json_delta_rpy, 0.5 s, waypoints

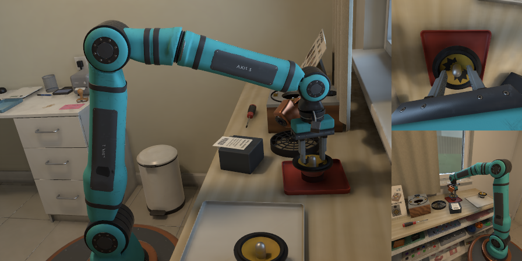R 688 183 75, 0 0 -100, -93 -37 0, 47. Camera 740 -870 641, -33 86 -39, 94 30 -13

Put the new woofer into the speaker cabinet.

{"arm": {"position": {"x": -16.3, "y": -69.6, "z": 47.8}, "rotation": {"roll": 0.1, "pitch": 0.0, "yaw": 0.0}}}
